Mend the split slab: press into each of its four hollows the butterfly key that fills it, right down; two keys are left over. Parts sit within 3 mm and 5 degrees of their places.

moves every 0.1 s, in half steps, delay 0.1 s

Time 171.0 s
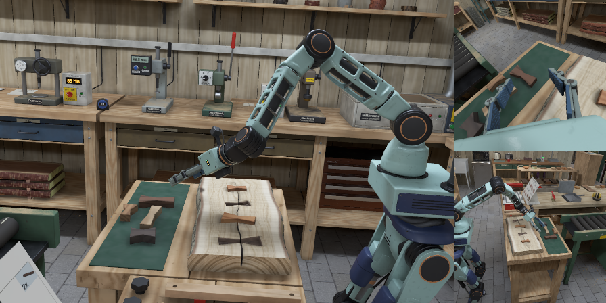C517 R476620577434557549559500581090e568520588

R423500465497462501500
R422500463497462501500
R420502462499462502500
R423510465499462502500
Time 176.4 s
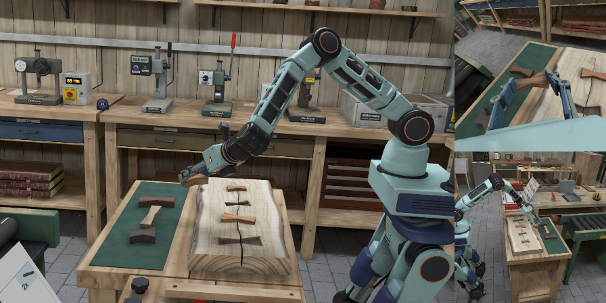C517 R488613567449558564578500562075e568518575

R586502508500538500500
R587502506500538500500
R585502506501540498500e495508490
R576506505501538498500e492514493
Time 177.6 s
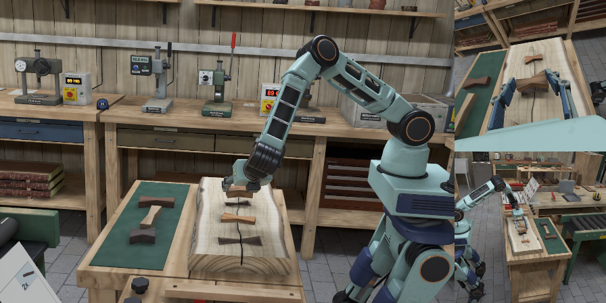C517 R519622570484557580598500520075e566523568

hold
hold
R498512499488498504500
R496522501478496507500
R497520503481496506500
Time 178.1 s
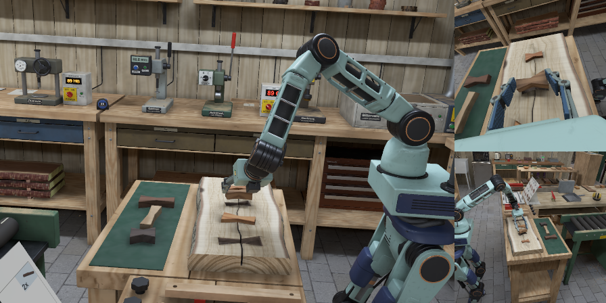C517 R519623570481561577598503521075e566522570

R499518502489498502500
R500512500496500501500
R500510500
R501506503
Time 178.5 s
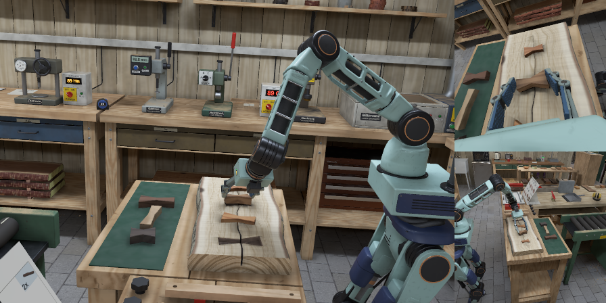C517 R519627570479566572597507522075e567520574

R502502505
R504500508
R502500505502500501500
R502504501508500501500
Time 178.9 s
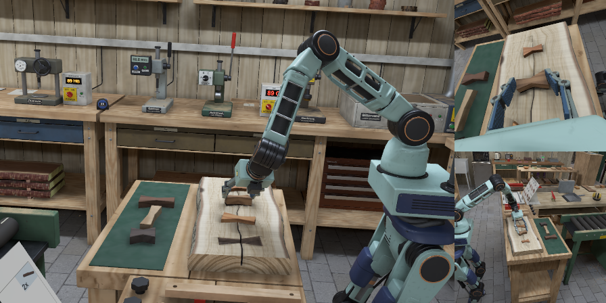C517 R519628571479566572597507522075e567520574

R499508496517500500500
R498512495518500496500
R497516497515500494500
R499514497508500494500
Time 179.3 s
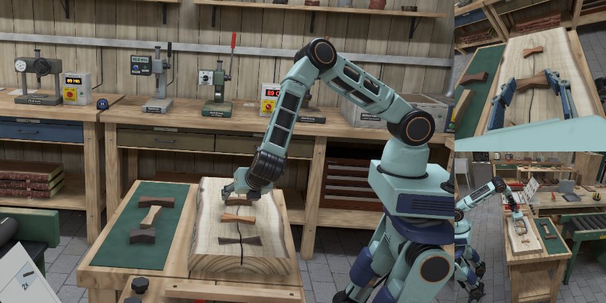C517 R519629570481559579598503522075e565525569

R498514499
R500508500499500497500e494510506
hold
hold
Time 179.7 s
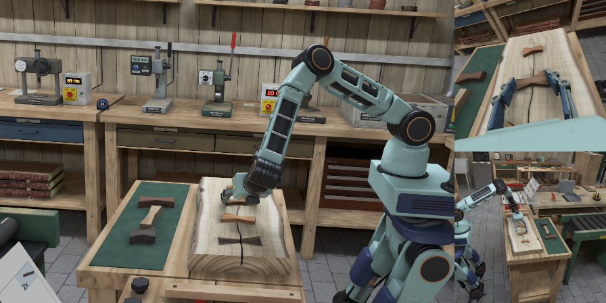C517 R519631570482557580598501522075e563529567

R500504500499500497516
hold
hold
R500500500
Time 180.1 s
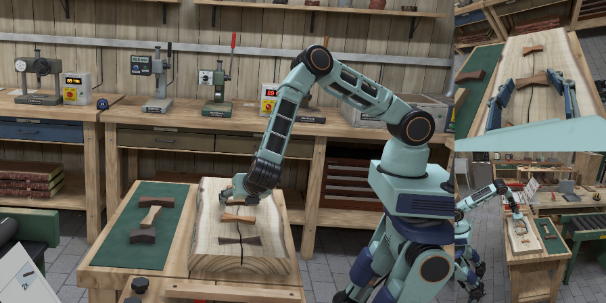C517 R518632570482557580598500522090e562529567

R500496500
R498476499498496499500
R497454501496490501500
R490454503492482499500
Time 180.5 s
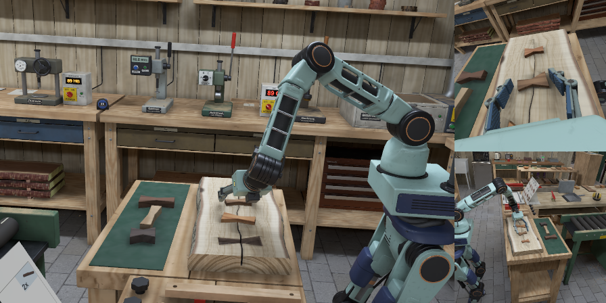C517 R518626570480559578597500525091e565524569

R482464504487472495497
R472476507486468493500
R464484511486468493490
R456492512486468493500
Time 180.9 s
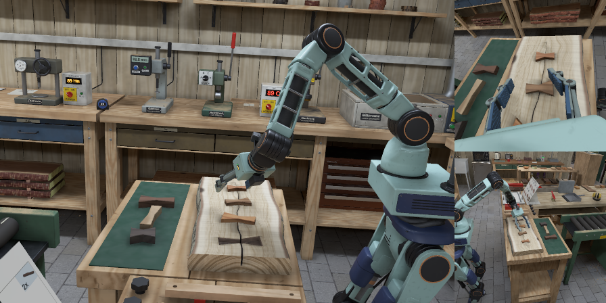C517 R514621571468566568590499544086e570515576

R451498515486470493489
R449500514486468491500
R450500517486468491488e516490558
R452500515487468489500
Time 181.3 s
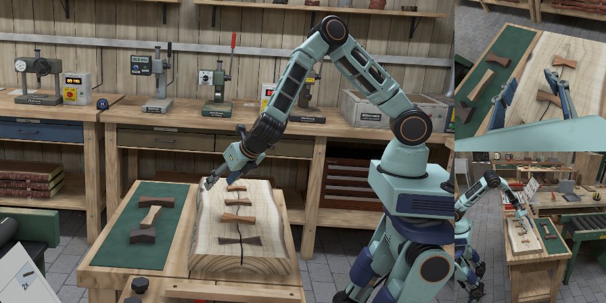C517 R503620574458575551577499564070e575510586

R450502517487468489489
R448500516489466490500
R450500517489468488489
R451500515490468486500
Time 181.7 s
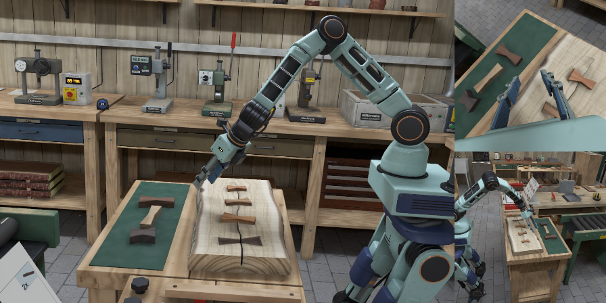C517 R492621578455583534559499581053e578510598

R450500517492466487494
R452500517494466487500
R450498517494468487500
R448500516494468487500
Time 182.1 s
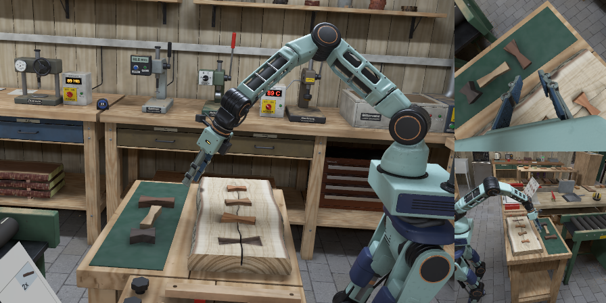C517 R481621581458589518538499593043e577515608

R447504518494466485500
R452508517497466484500
R455514514497468484500
R461524508498468487500
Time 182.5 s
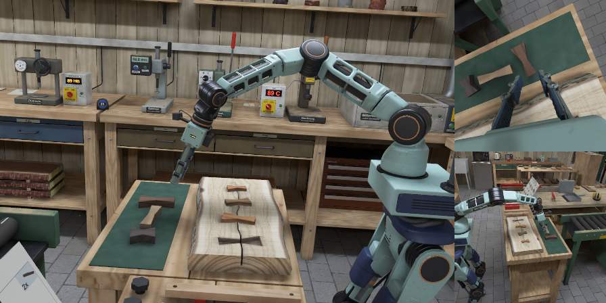C517 R470622585467594505514500599043e571528616

R471528505500470487500
R482520502500482494500
hold
R500498500
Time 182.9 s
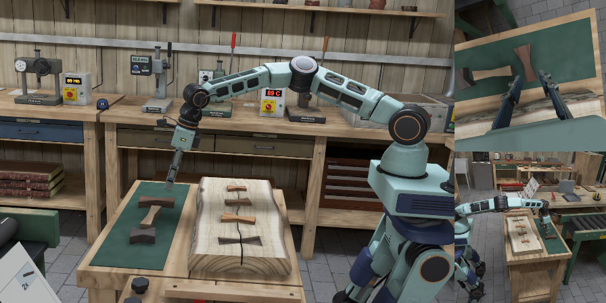C517 R465627586475597499497500600043e565541614

hold
hold
hold
R486518497500498500500
R472536497
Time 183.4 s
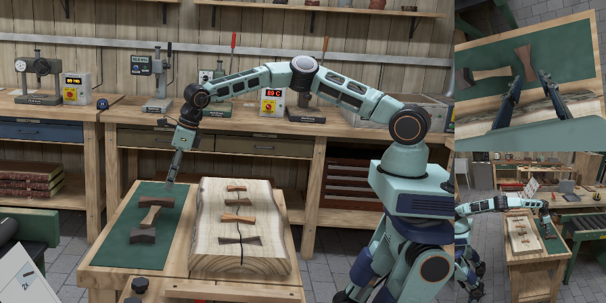C517 R465626586474597499498500600043e565541615

R468542495501498498500
R474536495
R482532498
R487528500
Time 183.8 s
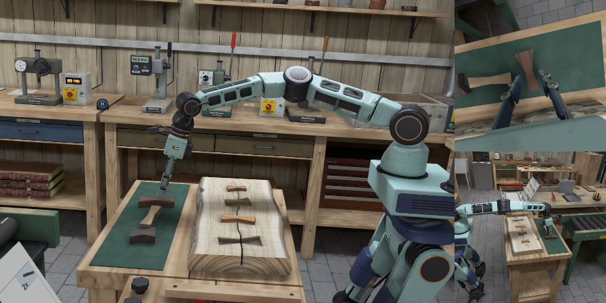C517 R459634585475597499496500600043e560550609

R494520500
R496510499499500502460
R498504499499500502460
R500502500500500500460
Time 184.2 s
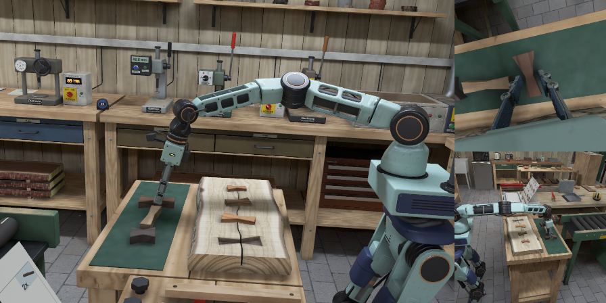C517 R457638585474597499496500600040e558553608

hold
hold
hold
R500494500
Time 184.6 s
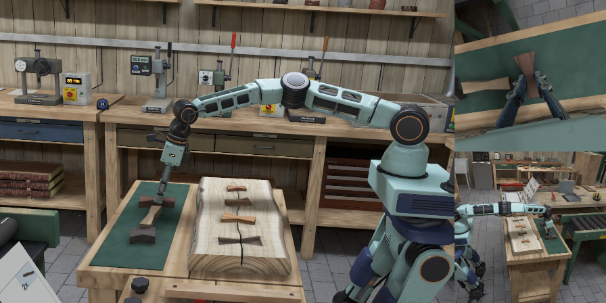C517 R457639585474597499496500600024e558553608

R500468500
R500436500500498500500
R503408497500488500500
R506398494500476500500
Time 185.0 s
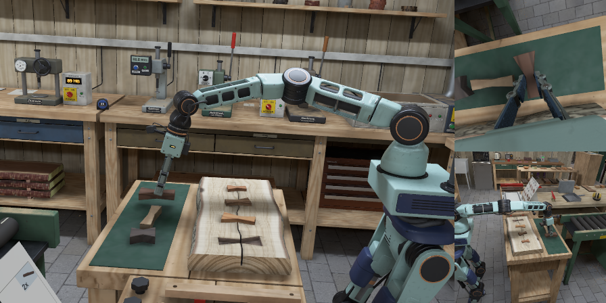C517 R457629584474597498494500600024e559550608

R513418486500464500500
R521444476500452500500
R527468469500446500500
R530482468500444500500
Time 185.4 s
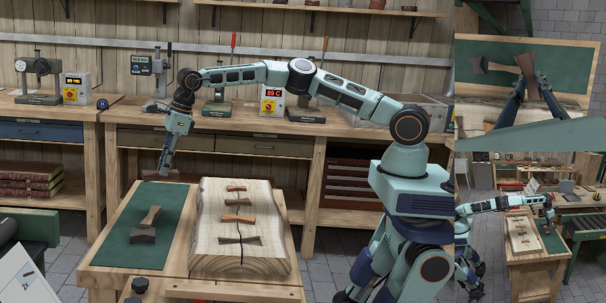C517 R461613580476597491465500593024e562542610

R531494464500444500500
R534498463498444499500
R536500462498444499500
R536500462500444500500
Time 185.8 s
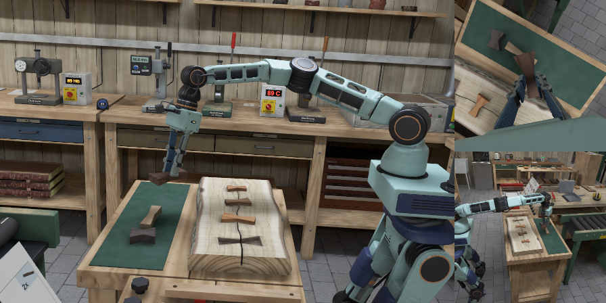C517 R468612572482597482429500570024e564542614

R537500460500444500500
R537500460500444500500
R536500462500442500500
R536500462498444499500
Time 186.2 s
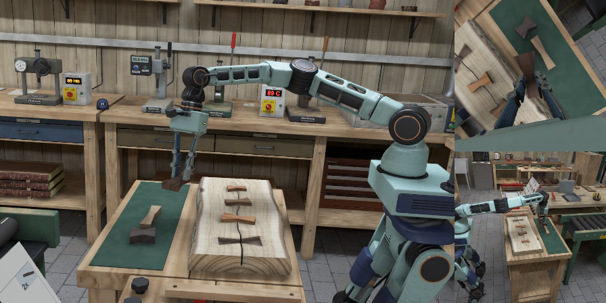C517 R476612564491597476406500534024e564543615

R537500460498444499500
R536500462500444500500
R536500462500444500500
R536500464500444500500
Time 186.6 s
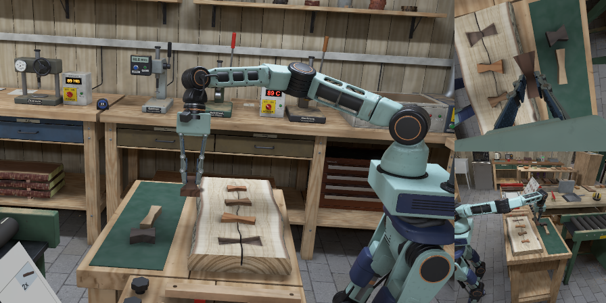C517 R484612555502597474400500491024e562545613

R536500462500442500500
R536500462500444500500
R536500462500444500500
R538500462500444500500
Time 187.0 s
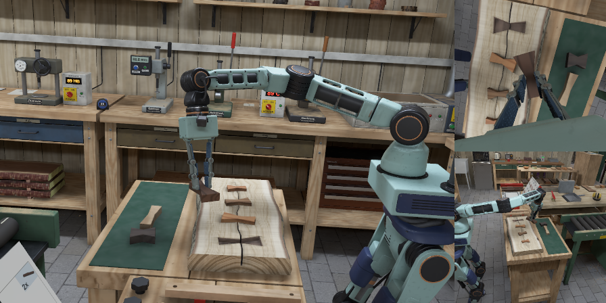C517 R492612547513597478413500450024e560547608

R536500462500444500500
R536500462500444500500
R536500462500444500500
R536500464500444500500
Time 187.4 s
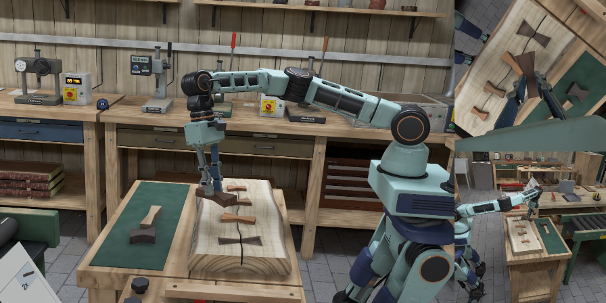C517 R500612538521597485443500418024e558548601

R536500464500444500500
R536500464500444500500
R536502464500444500500
R531506466500446500500
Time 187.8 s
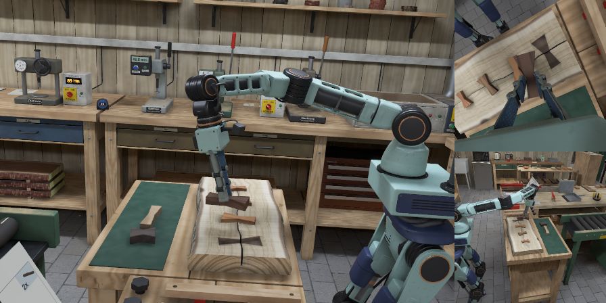C517 R508612531525597495482500402024e556548594

R524516474500460500500
R517528482500476500500
R510534491498488499500
R506536496
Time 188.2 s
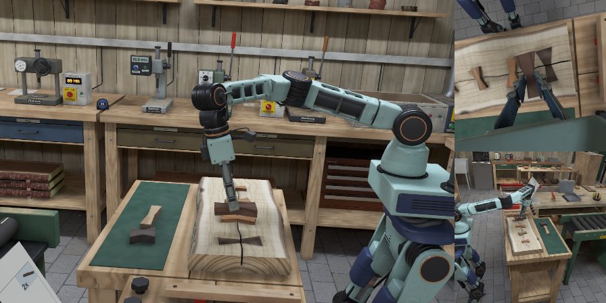C517 R513617525525597503509500400024e555549589

R502522501
R500508500
hold
hold
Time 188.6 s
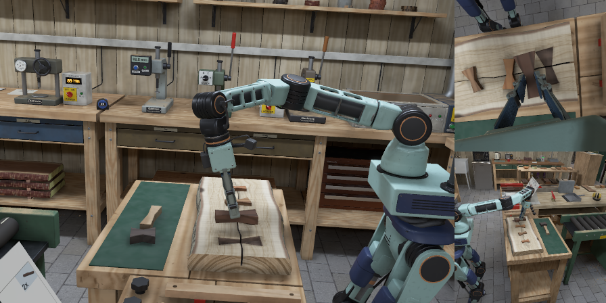C517 R513621525526597502510500400024e554552589

R502502482504500501500
R506506464508500503500
R510508453509498505500
R510508453507498504500e497506454
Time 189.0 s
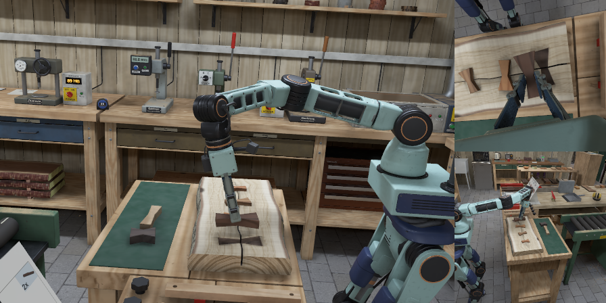C517 R514622520525597506510503401024e554552585

R508508458505500504500e497508459
R508508465505500504500e500506468
R505510479e500504481
R502512494
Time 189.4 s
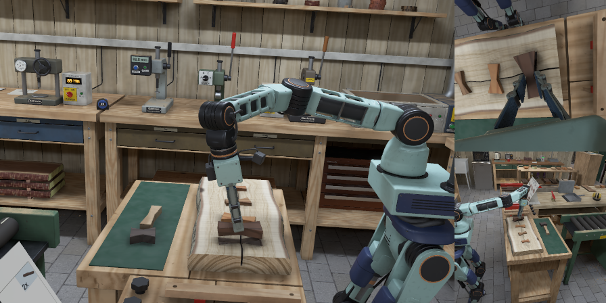C517 R516624511521597510511508401024e554553575

R500514500501500503500
R500514500503500503500
R501512498
R501508498
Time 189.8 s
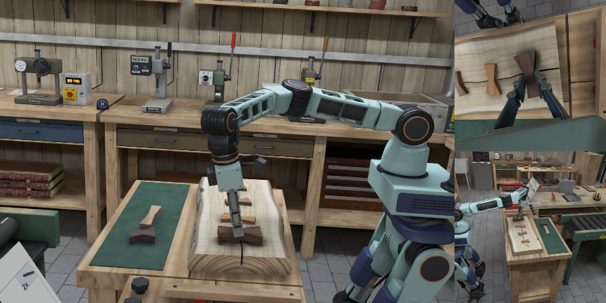C517 R516626511520597512510510401024e554554575

R503504497
R504502495
R506500496
R505500498498500499500
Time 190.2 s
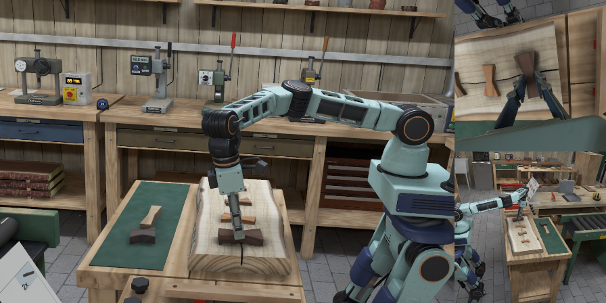C517 R517628510520597512511510401024e553554574

R502502501492500497500
R499506504487500495500
R499510504487500494500
R497514503492502493500
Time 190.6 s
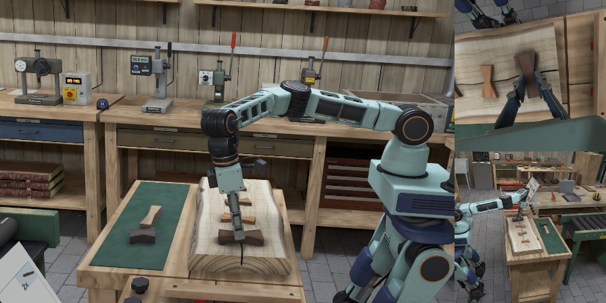C517 R517628511522597505511503401024e553555577

R497516501496500494500
R497514501499500496500
hold
R500504500
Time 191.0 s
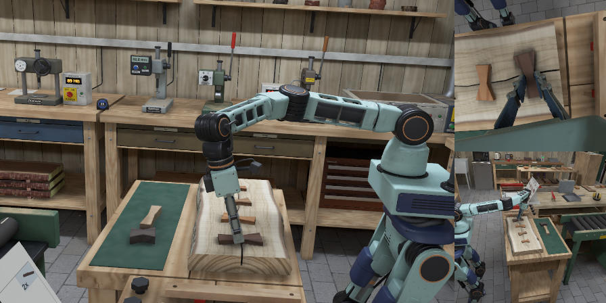C517 R516631511526597503511500401024e553558578

hold
hold
R500504500500500500516
hold
hold
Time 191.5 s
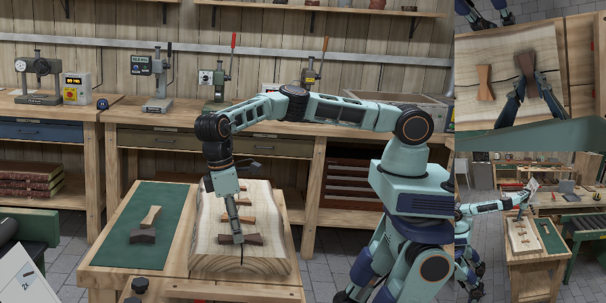C517 R516631511526597503511500401027e553558578

hold
R499488502
R501460503
R505438504498500499510
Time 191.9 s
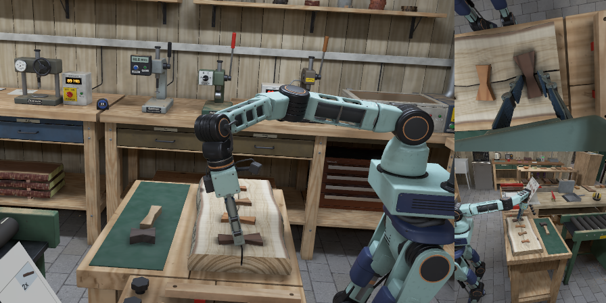C517 R516630511526597503511501401040e553558578

R513432506
R516442510500500500528
R518460510
R518472510500500500536
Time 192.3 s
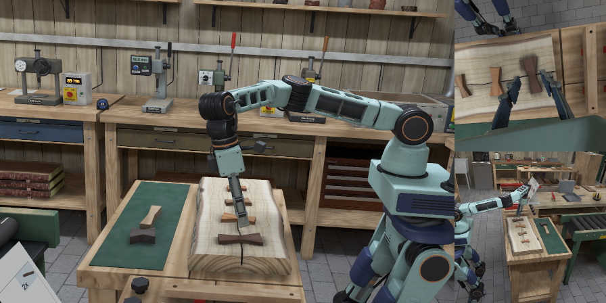C517 R519617512525597503511500401056e554551581

R520474511
R523474512501500498532
R525476513
R523478512500500500536
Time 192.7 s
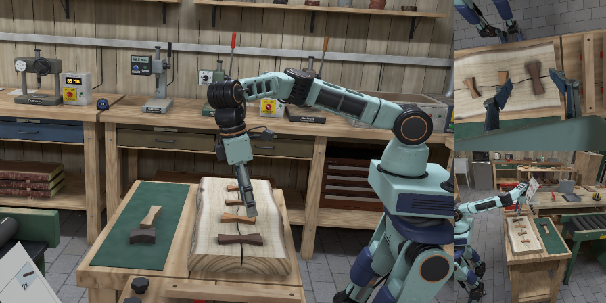C517 R523611515525597503511500401098e555547585

R523478512
R525474513500500500515
R529470514501500498500
R525476515
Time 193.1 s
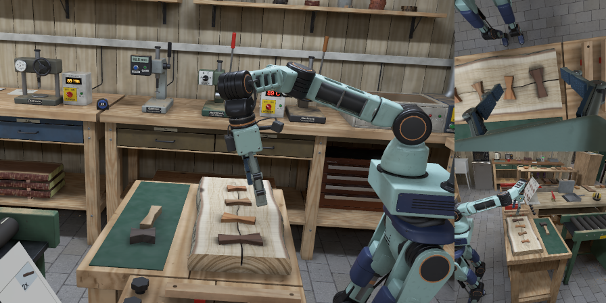C517 R528606517525597503511500401138e557543591

R512488508
hold
hold
hold
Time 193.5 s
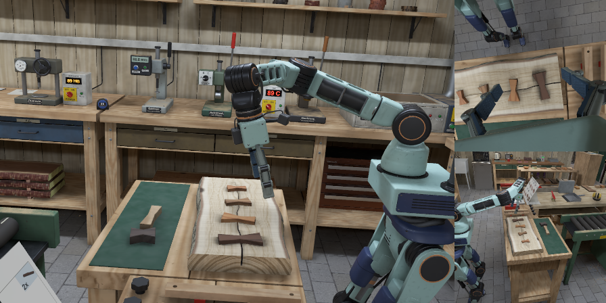C517 R532603519526597503511500401138e558540594

hold
hold
hold
hold
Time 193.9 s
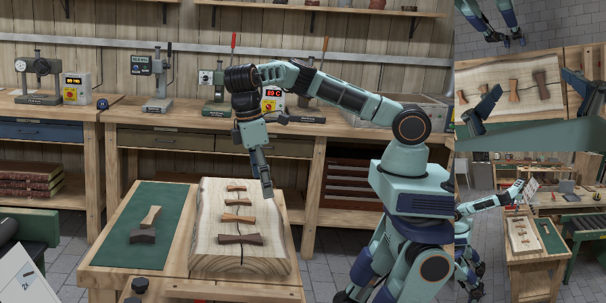C517 R532603519526597503511500401138e558540593

hold
hold
hold
hold
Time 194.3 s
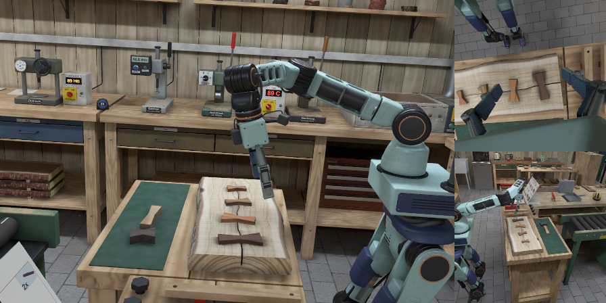C517 R532603519526597503511500401138e558541593

done
